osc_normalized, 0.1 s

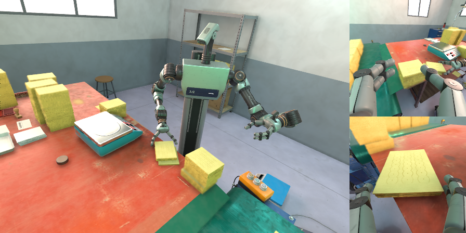R 376 -238 801, 87 17 -46, 19 -98 0, 126, tips 0 -83 141, 12 81 142, -12 82 142. L 600 197 1100, 30 -92 -25, -95 -31 0, 54, tips 0 36 146, 12 -35 147, -12 -35 147. Camera 1373 -211 1591, -87 2 -50, -2 100 9

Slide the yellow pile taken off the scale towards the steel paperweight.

[0.011, 0.003, 0.022, 0.000, 0.000, 0.000, -1.00, 0.000, 0.000, 0.000, 0.000, 0.000, 0.000, 0.000, 0.000, 0.000, 0.000, 0.000, 0.000, 0.000, 0.000, 0.000, 0.14, 0.000, 0.000, 0.000, 0.000, 0.000, 0.000, 0.000, 0.000, 0.000]
